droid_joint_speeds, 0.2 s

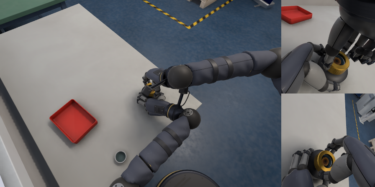R joints 92 25 -94 92 56 -78 78, 623 -68 912, 0 0 -100, 99 -12 0, 52, tips 15 14 124, 24 81 125, 6 81 125, -10 40 62, -21 39 56. L joints 64 5 -84 91 2 -97 156, 616 -63 871, 70 -41 -59, -50 -87 0, 78, tips 15 1 124, 24 -93 125, 6 -92 125, -10 -43 56, -22 -42 51. Torso joints 609. Camera 376 189 1458, 40 -32 -86, -59 -81 3

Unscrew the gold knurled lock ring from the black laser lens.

[-0.08, 0.42, 0.02, -0.02, 0.64, 1.24, -2.19, 0.61, -0.007, -0.047, 0.011, 0.002, 0.023, 0.005, 0.000, 0.024, 0.005, 0.000, 0.000, -0.008, -0.003, 0.000, -0.007, -0.06, 0.00, 0.00, -0.03, -0.06, 0.03, 0.00, 0.34, 0.000, 0.000, 0.000, 0.000, 0.000, 0.000, 0.000, 0.000, 0.000, 0.000, 0.000, 0.000, 0.000, 0.000, 0.000, 0.026]
